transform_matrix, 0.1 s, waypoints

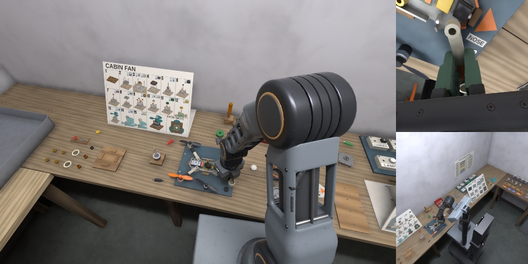R 354 113 58, 0 0 -100, 59 -81 0, 11. Base. Head 8 52. Camera 14 177 748, 61 9 -79, 14 -99 0
matrix: 0.806 0.593 -0.004 0.354 0.593 -0.806 -0.004 0.113 -0.005 0.001 -1.000 0.058; gripper: 0.011
base: 0.000 0.000 0.000
head: 0.141 0.908

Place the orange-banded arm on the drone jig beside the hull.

matrix: 0.800 0.600 -0.001 0.346 0.600 -0.800 -0.002 0.125 -0.002 0.001 -1.000 0.050; gripper: 0.000
head: 0.134 0.906
